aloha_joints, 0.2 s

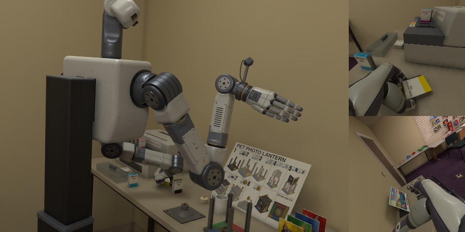R joints 28 13 17 141 120 105 -94, 368 -523 524, 66 -66 -36, -71 -71 0, 96, tips 15 -12 123, 21 106 124, 4 106 125, -13 107 122, -28 104 102. L joints 30 -1 -45 53 -27 -91 159, 594 157 18, 55 14 -82, 25 -97 0, 28, tips 15 -16 124, 15 -74 125, 6 -44 71, -10 -41 63, -21 -40 57. Torso joints 850. Base. Camera -704 -888 632, 78 61 -15, 63 -78 7
[0.518, -0.024, -0.792, 0.923, -0.471, -1.594, 2.767, 0.29, 0.015, -0.016, 0.124, 0.015, -0.074, 0.125, 0.006, -0.044, 0.071, -0.010, -0.041, 0.063, -0.021, -0.040, 0.057, 0.484, 0.230, 0.301, 2.462, 2.098, 1.838, -1.635, 1.00, 0.015, -0.012, 0.123, 0.021, 0.106, 0.124, 0.004, 0.106, 0.125, -0.013, 0.107, 0.122, -0.028, 0.104, 0.102, 0.850, 0.000, 0.000, 0.000]

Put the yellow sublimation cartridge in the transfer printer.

[0.517, -0.021, -0.791, 0.933, -0.471, -1.601, 2.763, 0.13, 0.016, -0.033, 0.121, 0.016, -0.059, 0.122, 0.006, -0.044, 0.069, -0.010, -0.041, 0.061, -0.020, -0.040, 0.055, 0.484, 0.230, 0.301, 2.462, 2.098, 1.838, -1.635, 1.00, 0.015, -0.012, 0.123, 0.021, 0.106, 0.124, 0.004, 0.106, 0.125, -0.013, 0.107, 0.122, -0.028, 0.104, 0.102, 0.850, 0.000, 0.000, 0.000]
